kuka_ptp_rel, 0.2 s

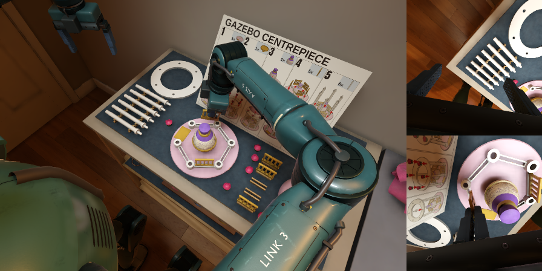R joints 95 14 -101 76 -77 74 118, 516 -1 126, -1 17 -99, -85 -51 -8, 4. L joints 102 68 -89 100 -83 101 -117, 439 364 229, 0 -1 -100, 50 -86 1, 110. Torso joints 370. Base. Camera 168 -213 647, 43 30 -85, 57 -82 0

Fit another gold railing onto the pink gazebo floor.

R: PTP_REL {A1 -2.46, A2 -2.81, A3 -0.25, A4 -3.48, A5 -0.69, A6 -1.70, A7 -2.75}
R: GRIP(0.0)
